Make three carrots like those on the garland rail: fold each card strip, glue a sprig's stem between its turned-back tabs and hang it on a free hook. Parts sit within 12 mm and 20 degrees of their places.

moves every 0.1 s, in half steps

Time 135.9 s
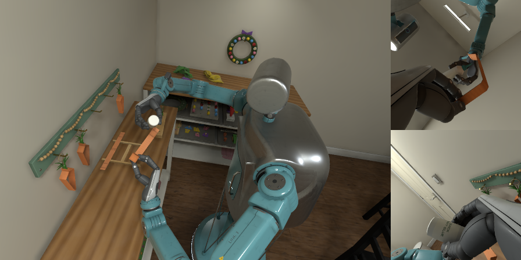C538 R479614393543519412410516460027t515523624i521567625m504564625e523631498 L467639371420457542440562450000t517457622i522448624m505447624e527644283

R520496492493500478500 L500502500
hold
R500500500498500499500
hold
hold
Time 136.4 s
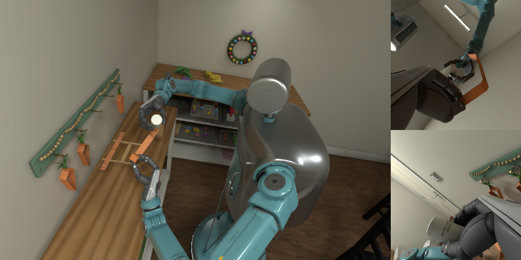C538 R482613392544511411412523459027t515523624i521567625m504564625e523631499 L467639371420457542440562450000t517457622i522448624m505447624e527644283

R504516501
R507530500e509510509 Lt504473486i497522487
R505532503
R503520507
R500510507
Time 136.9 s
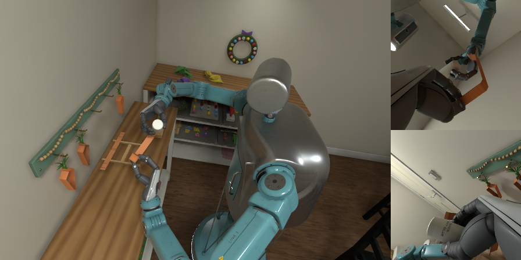C538 R483619393544511411412523459027t515523624i521567625m504564625e525633500 L467639371420457542440562450000t516457622i521448624m505447624e527644283

Li498523486
R494498501
R493496500
R492494501
R492496504
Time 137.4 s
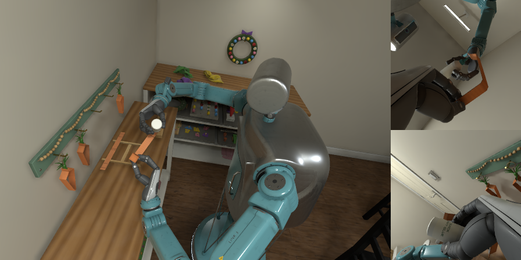C538 R482619393544511411412523459027t515523624i521567625m504564625e525634500 L467639371420457542440562450000t516457622i521448623m505447624e527644283

hold
R498498499
R502486487
R502472472499500502500 L500500500502502497500
R493470454488496504500 L500502500513508492500
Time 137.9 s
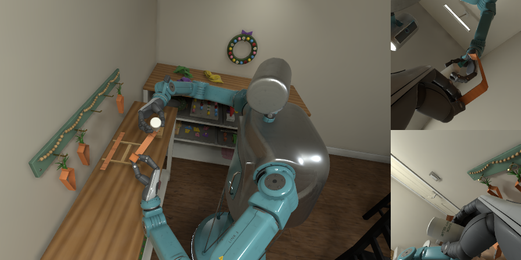C538 R481616391544511411412523459027t515523624i521567625m504564625e523632498 L467639371420457542440563450000t516457622i521448623m505447624e527644283

R485476438474490509500 L499502502528512485500
R477484418462486512500 L498504503537516479500
R472488405455484515500 L497504500543518477500
R470496396453482516500 L500504500547520474500
R469504398454484514500e493560332 L499504502546520473500
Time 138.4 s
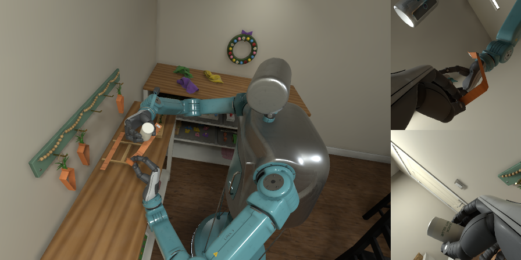C538 R475611370555489418417497444027t515523624i521567625m504564625e516648470 L467640371418459540449584483000t516458622i521449623m505447623e525652289

R474512408459486513500e499526351 L499502502540518477500
R481516426468488512500e502498382 L499502502531514483500
R488524458480494508500e501490435 L502502501519508491500
R490528486e501496481
R492526501e500500503 L499500502501500498500
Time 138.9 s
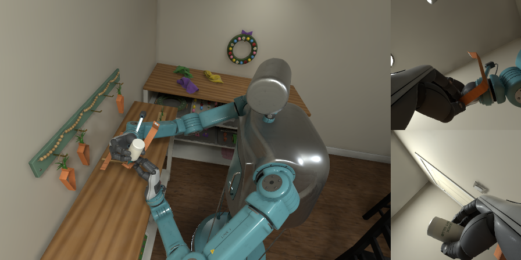C538 R471615355564474427423477440027t515523624i521567625m504564625e516650445 L467640372417460540460591508000t516458622i521449623m505447623e525657294

R493520503e499500504 L499500502
R496512502e499498504
hold
R497498500
R492496501
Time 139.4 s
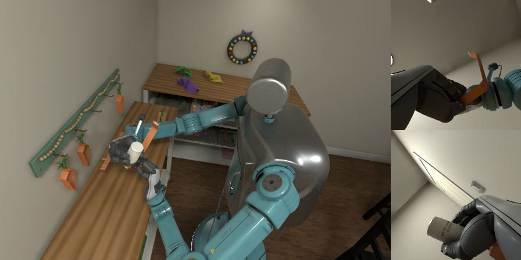C538 R470618356564475427423477441027t515523624i521567625m504564625e516650445 L467640372417461540461592508000t516458622i521449623m505447623e525657293

R491496503e493486503
R491496503e494484505
R493498503
R497496500
R507482497t502508499i499494499m500499501 Li498522487
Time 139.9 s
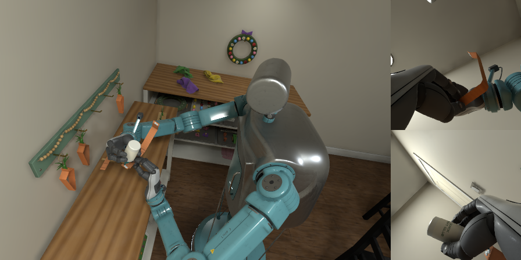C538 R468617356564475427423477441027t515523624i521567625m504564625e515647445 L467640372417461540461592508000t516458622i521449623m505447623e525657293

R513468495e493488520
R512476496e495488518
R504490501
Li498521488
hold
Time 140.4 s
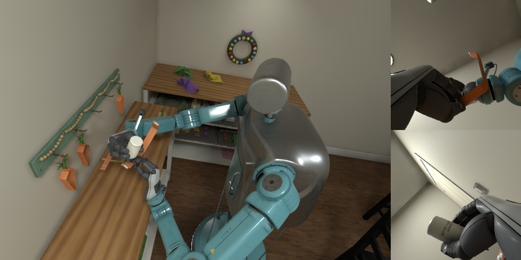C538 R470612356564475427423477441027t516523625i521567625m504564626e514645448 L467640372417461540461592508000t516458622i521449623m505447623e525656294

hold
R488504514504504512500 L506488477
R478508528509510528500e488472521 L512474452e516470455
R470512540513512541500e485460529 L516462428e528456439
R467514543516512547500e488464521 L517458419
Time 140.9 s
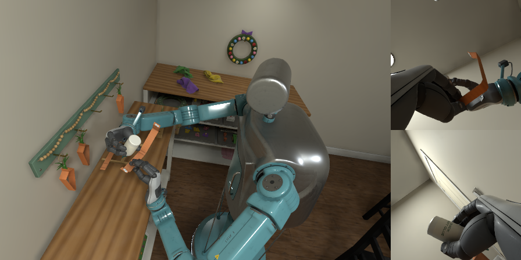C538 R466615360563490423424467443027t516523625i520567625m504564626e512641451 L469636363417461540461592508000t516458622i521449623m505447623e528651286

R467518543516514550500e492478511 L519456413
R471520538518514551500e494482508 L518456415
R474522533518512551500e495480511 L517460427
R477522530518510551500 L513470443
R477526526521510551500 L506484467
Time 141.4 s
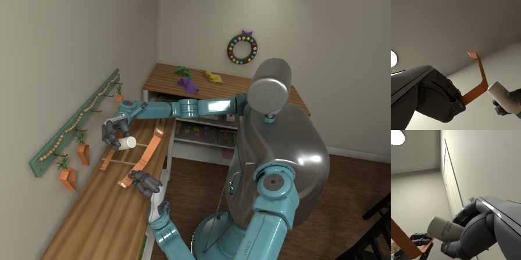C538 R458621370549529418439444444027t516523625i520567625m504564626e510635455 L473626343417461540461592508000t516458622i521449623m505447623e540640272

R481526523521510551500t500508498m500499499
R485530519522510549500 L501498498
R487532515522510549500
R489532509522508549500
R491536506522508549500
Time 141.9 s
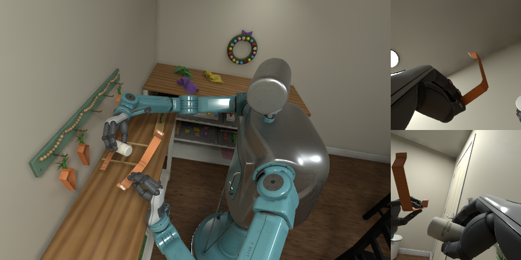C538 R453631374521561423462433436027t515523624i520567625m504564625e510634460 L473625342417461540461592508000t516458622i521449623m505447623e541639271

R493538503524508549500e504502529
R498540499524508549500e504502532
R501542496524506549500e504502529
R501546491526506547500
R505548486526506547500
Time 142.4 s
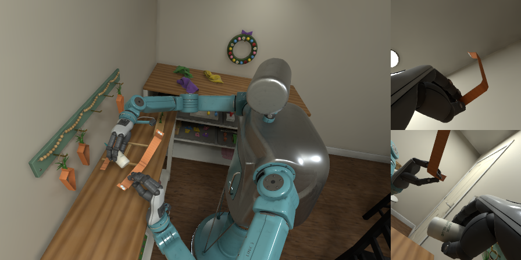C538 R451642374486578439487437423027t515523624i520567625m504564625e511635468 L473625342417461540461592508000t516458622i521449623m505447623e541639271

R507548483527506548500
R508552479528506547500
R507554476530508545500
R512558472530506545500e494470501
R516558470530506545500e494478488
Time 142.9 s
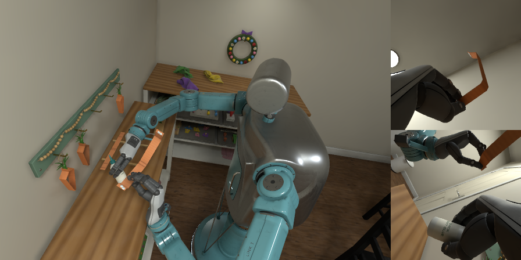C538 R451655370453578459503455411027t515523624i520567625m504564625e511632470 L473625342417461540461592508000t516458622i521449623m505447623e541639271

R520560465531504543500
R517562461531504543500
R516566460532506545500
R515570457533508543500
R511584464528506537500
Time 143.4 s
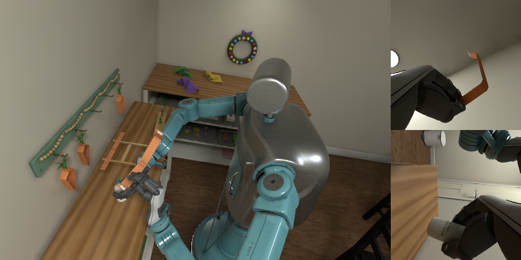C538 R455673360421560484511488401027t515524624i520567626m504564625e513643459 L473625342417461540461592508000t516458622i521449623m505447623e541639271

R502598472519504528500
R496594485512504518500
R495576494506502509500
R496552499
R496534502t501505499
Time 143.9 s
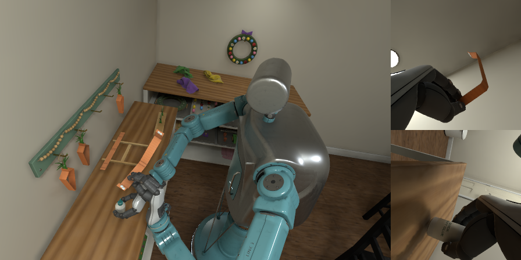C538 R455693357413549492509500400027t515524624i520567626m504564625e519657451 L473625342417461540461592508000t516458622i521449623m505447623e541639271

Rt500502500i500498500 Lt504472485
R501504498t500499500i500501500m500501500
Rt500499500i500502500m500502500
R500502500t500499500i500502500m500503500
Rt500498500i500503500m500503500
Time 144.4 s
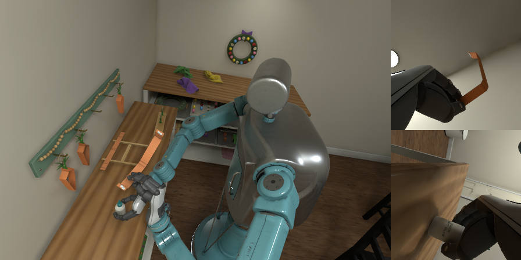C538 R454695357413549492509500400030t514522624i520569626m504566625e520658450 L473625342417461540461592508000t516458622i521449623m505447623e541639271

Rt500495500i500506500m500506500
Rt500490500i500511500m500513500
Rt501486500i500514500m500517500
Ri500512500m500514500
Rt500494500
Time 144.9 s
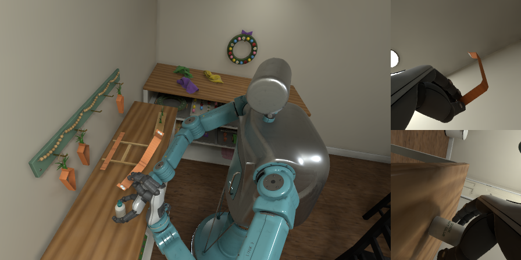C538 R454695357413549492509500400060t515509624i521584626m504583626e520658450 L473625342417461540461592508000t516458622i521449623m505447623e541639271

hold
hold
hold
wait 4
R520474507t500501500i501500500
R536446518500504497500t500502500i501499500m500499500e488484538
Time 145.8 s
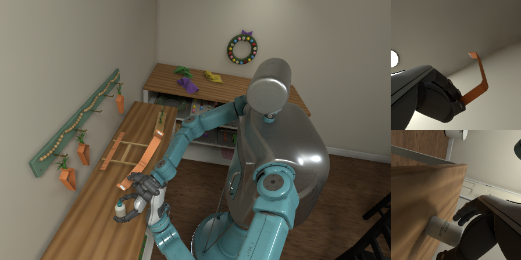C538 R457692357413549492509500400064t515507624i521587626m504586625e520658451 L473625342417461540461592508000t516458622i521449623m505447623e541639271

R540428540496510492500t500504500i500500499e487480557
R531428563491516489500t501507500i500498500m500498500e492484568
R513438587487522484500t500503500i500497500m500497500
R493452600487526481500t500503500m500498500 Lt504471485i498520489
R480464608486530478500m500498500
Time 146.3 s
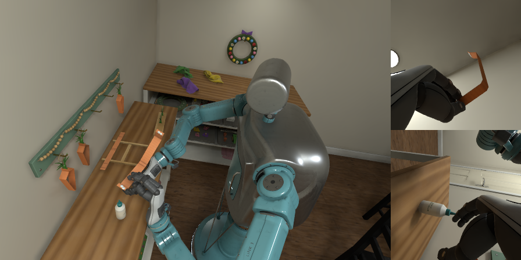C538 R461677377420560501491490401056t515512624i521583626m504583626e518654469 L473625342417461540461592508000t516458622i521448623m505447623e541639271

R477470610485530480500t500503500i500495500m500495500
R477472610485530480500
R475472609485530480500t500503500i500498500m500499500
R475470609483530479500t500508499i500496499m500498499e519474567
R477472610483528479500t500503500i500495500m500495500
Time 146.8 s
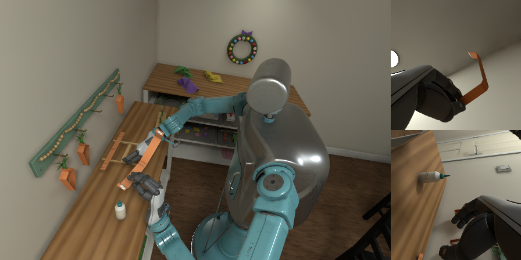C538 R456670407435575511463481409045t515518624i521578625m504579625e523650487 L473625342417461540461592508000t516458623i522448623m505447623e541639271

R478474612485530480500t499500500i500499500m500498500
R483478612486530478500t500503500i500497500m500497500
R487480613486532478500t500503500i500497500m500496500
R491484614483532479500t500502500i500497500m500498500 L498502506497500500500
R496488614483532479500m500498500 L494514530490496500500
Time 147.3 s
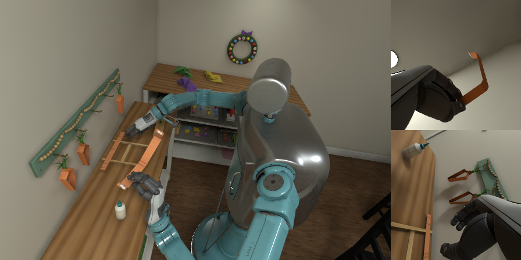C538 R453665436454588514436478426038t515521624i521573625m504574625e531644502 L473625343417461540460592507000t516458623i522448623m505447623e541639271

R500492615485534480500t500501500i500499500 L485530556480490498500
R508496615485534480500t500505499i500497499m500498499e545476551 L479542578472486495500
R513498614484534481500t500504500i500496500m500496500e548476550 L478548592467482494500
R518500615484534481500t500501500i500499500m500499500e551480545 L478550597465482495500
R521508613485534480500t500503500i500497500m500498500e553480542 L477552599465482495500
